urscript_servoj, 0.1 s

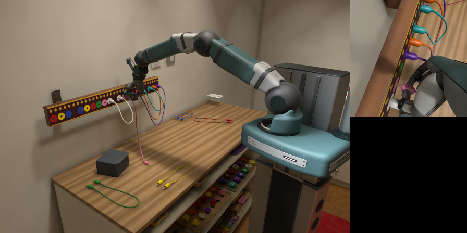R joints 76 56 55 49 113, 270 -722 1102, 66 -34 -67, -73 -10 -67, 3, tips 18 33 107, 18 58 108, 7 45 63. Torso joints 757. Base. Camera 848 432 1506, -57 -74 -37, -79 61 0
servoj([1.3214, 0.9698, 0.9654, 0.8527, 1.9654])
rq_move(247)
set_thumb([0.018, 0.033, 0.107])
set_index([0.018, 0.058, 0.108])
set_middle([0.007, 0.045, 0.063])
set_torso([0.757])
set_base([0.000, 0.000, 0.0000])

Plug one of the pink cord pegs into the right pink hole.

servoj([1.3225, 0.9718, 0.9587, 0.8579, 1.9648])
rq_move(255)
set_thumb([0.022, 0.059, 0.089])
set_index([0.024, 0.035, 0.091])
set_middle([0.007, 0.045, 0.064])
